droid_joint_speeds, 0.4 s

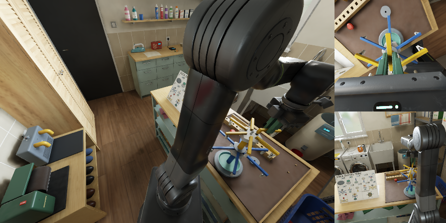R joints 51 15 85 0 80 33, 267 -362 338, 0 0 -100, -99 -10 0, 9. Torso joints 525. Base. Camera -87 10 712, 73 10 -68, 13 -99 0

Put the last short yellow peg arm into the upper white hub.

[-0.04, -0.07, 0.12, -0.09, -0.19, 0.06, 1.00, 0.000, 0.000, 0.000, 0.000]
